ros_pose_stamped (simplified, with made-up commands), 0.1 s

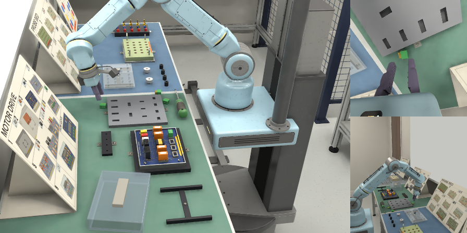R 579 75 54, -27 6 -96, 21 98 0, 28. Base. Camera 562 1447 852, -16 -83 -54, -99 16 4
pose: {position: {x: 0.5790, y: 0.0753, z: 0.0541}, orientation: {x: -0.106, y: -0.985, z: -0.014, w: 0.137}}
gripper: {position: 0.0278}
base: {forward: 0.0000, left: 0.0000, turn_left: 0.000}

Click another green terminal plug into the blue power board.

pose: {position: {x: 0.5785, y: 0.0745, z: 0.0521}, orientation: {x: -0.106, y: -0.985, z: -0.014, w: 0.137}}
base: {forward: 0.0000, left: 0.0001, turn_left: 0.000}
